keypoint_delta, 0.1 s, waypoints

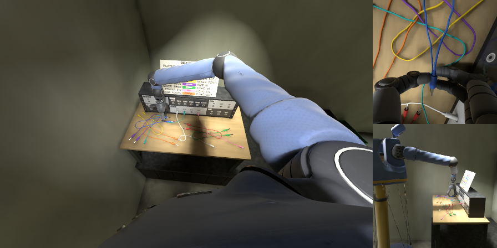R -181 811 672, 3 100 -7, -12 7 99, 6, tips 0 -18 157, 15 9 160, -15 12 159. Head -19 53. Camera 862, 1 80 60, 100 -1 0

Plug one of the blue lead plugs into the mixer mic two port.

R500499501500501505501500494t500519489i500483490m500483490 E501500
